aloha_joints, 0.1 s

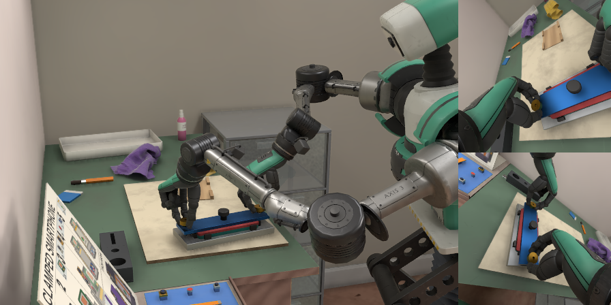R joints 100 47 -98 132 49 -80 87, 435 -68 64, -2 0 -100, 100 7 -2, 19, tips 14 29 124, 24 63 125, 6 64 125, -10 42 56, -22 42 51. L joints 72 23 -54 80 67 -71 -13, 603 16 64, -1 1 -100, -55 84 1, 19, tips 14 -30 124, 24 -64 125, 6 -64 125, -10 -41 57, -21 -41 51. Torso joints 203. Base. Camera 466 1239 599, 3 -96 -29, -100 -3 0
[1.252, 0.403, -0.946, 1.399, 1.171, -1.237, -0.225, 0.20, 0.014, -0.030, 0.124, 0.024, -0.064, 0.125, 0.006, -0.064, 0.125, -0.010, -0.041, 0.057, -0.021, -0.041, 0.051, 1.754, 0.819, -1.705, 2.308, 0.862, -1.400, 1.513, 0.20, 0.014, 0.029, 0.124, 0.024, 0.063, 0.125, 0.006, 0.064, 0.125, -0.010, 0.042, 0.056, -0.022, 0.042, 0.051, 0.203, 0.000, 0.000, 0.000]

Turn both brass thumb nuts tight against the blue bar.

[1.331, 0.286, -0.921, 1.089, 1.455, -1.393, -0.868, 0.04, 0.015, -0.039, 0.122, 0.023, -0.059, 0.124, 0.006, -0.058, 0.124, -0.010, -0.042, 0.056, -0.021, -0.041, 0.051, 1.729, 0.621, -1.676, 2.205, 0.921, -1.757, 1.974, 0.04, 0.016, 0.040, 0.121, 0.023, 0.059, 0.124, 0.006, 0.059, 0.123, -0.011, 0.042, 0.056, -0.021, 0.042, 0.051, 0.204, 0.000, 0.000, 0.000]
